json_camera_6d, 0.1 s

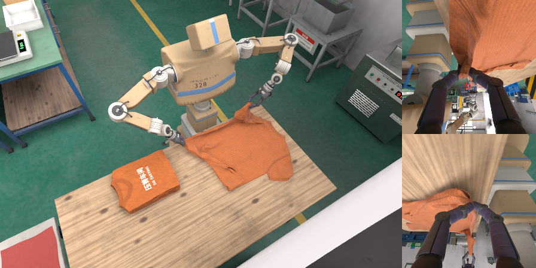R -107 51 1527, 44 31 85, -43 -75 50, 0, tips 0 2 142, 0 11 150. L 326 -188 1576, -59 65 48, 43 75 -49, 0, tips 0 4 147, 0 -11 147. Base. Camera 2178, 1 -55 -83
{"right": {"position": [-0.107, 0.051, 1.527], "rotation": [-0.789, 0.582, 0.196, -0.432, -0.753, 0.497], "gripper": 0.000, "thumb": [0.000, 0.002, 0.142], "index": [0.000, 0.011, 0.150]}, "left": {"position": [0.326, -0.188, 1.576], "rotation": [0.685, 0.082, 0.724, 0.434, 0.753, -0.495], "gripper": 0.000, "thumb": [0.000, 0.004, 0.147], "index": [0.000, -0.011, 0.147]}, "base": [0.000, 0.000, 0.000]}

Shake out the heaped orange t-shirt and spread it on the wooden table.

{"right": {"position": [-0.104, 0.056, 1.522], "rotation": [-0.793, 0.580, 0.189, -0.432, -0.753, 0.497], "gripper": 0.000, "thumb": [0.000, 0.029, 0.123], "index": [0.000, -0.041, 0.106]}, "left": {"position": [0.333, -0.175, 1.567], "rotation": [0.699, 0.063, 0.713, 0.434, 0.755, -0.492], "gripper": 0.000, "thumb": [0.000, -0.032, 0.121], "index": [0.000, 0.037, 0.109]}, "base": [0.000, 0.000, 0.000]}
